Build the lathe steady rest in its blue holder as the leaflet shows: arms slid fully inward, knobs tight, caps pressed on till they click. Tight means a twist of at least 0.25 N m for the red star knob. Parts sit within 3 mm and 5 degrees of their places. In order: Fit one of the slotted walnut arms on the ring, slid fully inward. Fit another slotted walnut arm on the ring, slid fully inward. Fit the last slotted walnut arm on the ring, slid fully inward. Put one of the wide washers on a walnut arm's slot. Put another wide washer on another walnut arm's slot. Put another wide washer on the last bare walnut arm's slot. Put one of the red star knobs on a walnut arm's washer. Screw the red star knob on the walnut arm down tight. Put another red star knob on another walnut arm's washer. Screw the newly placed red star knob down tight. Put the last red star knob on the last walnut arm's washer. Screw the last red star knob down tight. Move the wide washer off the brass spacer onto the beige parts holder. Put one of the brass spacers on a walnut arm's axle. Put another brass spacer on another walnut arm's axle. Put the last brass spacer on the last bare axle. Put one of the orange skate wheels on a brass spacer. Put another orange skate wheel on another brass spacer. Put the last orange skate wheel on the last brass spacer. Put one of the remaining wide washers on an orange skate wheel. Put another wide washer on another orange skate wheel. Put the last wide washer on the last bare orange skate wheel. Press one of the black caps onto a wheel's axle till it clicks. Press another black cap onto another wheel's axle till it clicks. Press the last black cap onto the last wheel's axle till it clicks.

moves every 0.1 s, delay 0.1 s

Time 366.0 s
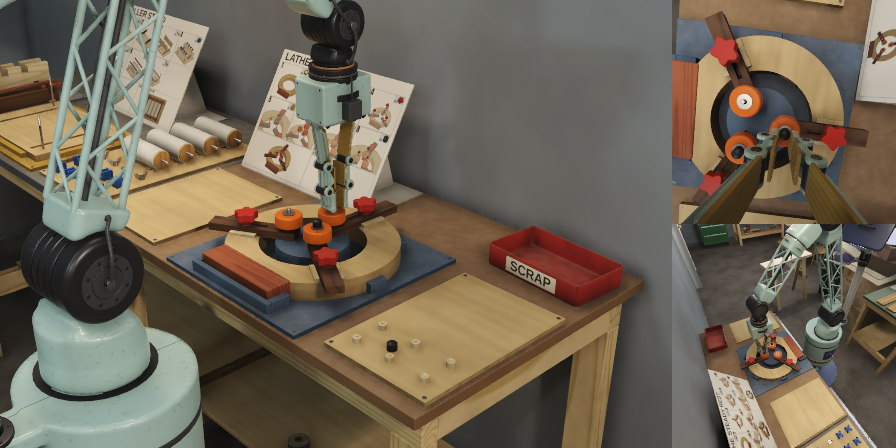C525 R499678656500600499575500566017e439511597

R500497500500500500510
hold
hold
hold
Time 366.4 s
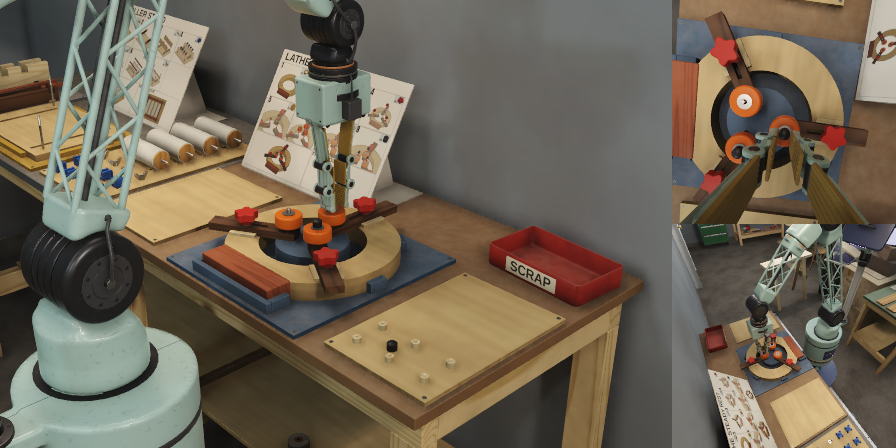C525 R499678656501600499575500566026e439510597

hold
hold
R500495500
R500485500
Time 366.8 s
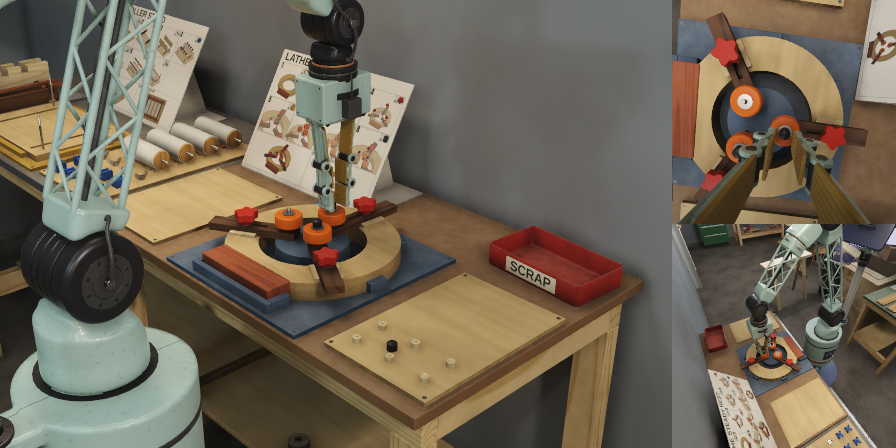C525 R499677656500600499575500566027e439510596

R503477491500502500500
R507475476500505500500
R510483460500506500500
R512497451500506500500
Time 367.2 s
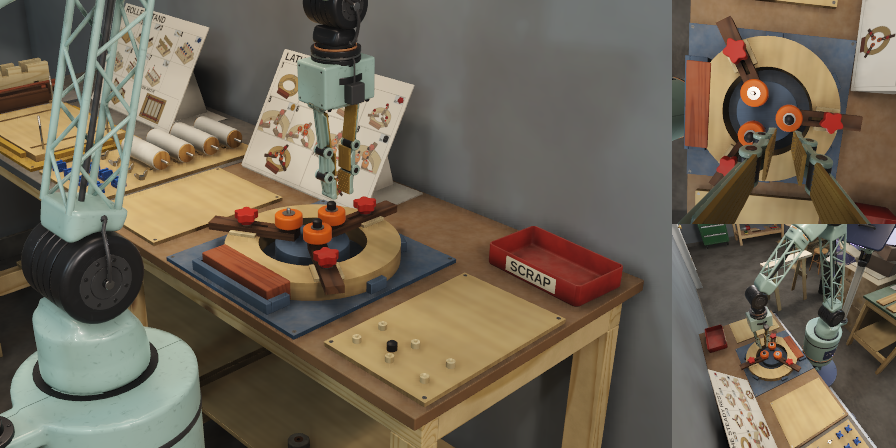C525 R502667646501600500578499562027e433507587

R514509448499506500500
R514512446498506500500
R514512446498506500500
R514512446498506499500
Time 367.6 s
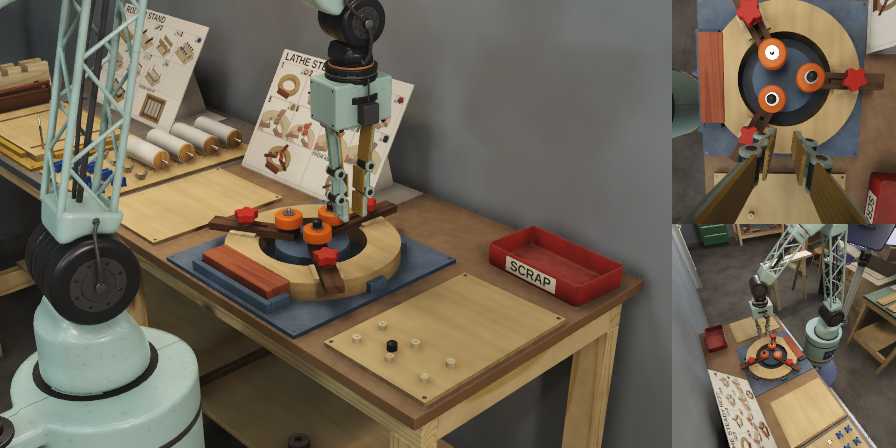C525 R508671623500600502584499555027e434506579

R513513446497506499500
R513512446497506499500
R514513446496506499500
R514512446496506499500
